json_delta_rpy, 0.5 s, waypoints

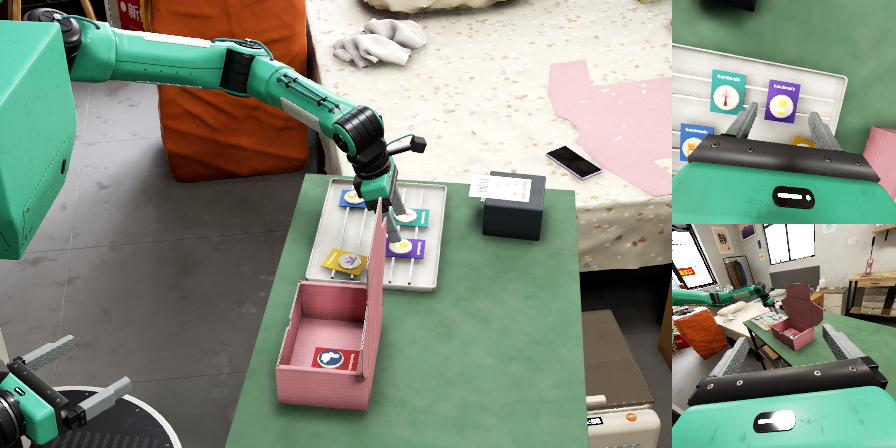R 370 -454 297, 58 81 -7, 81 -58 1, 110. L 712 205 74, 34 0 -94, -1 -100 0, 76. Base. Camera 843 -1443 1290, -12 80 -59, 99 13 -2

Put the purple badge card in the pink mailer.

{"right": {"position": {"x": 0.2, "y": 0.3, "z": 0.0}}, "left": {"position": {"x": 11.1, "y": 1.0, "z": -54.0}}}
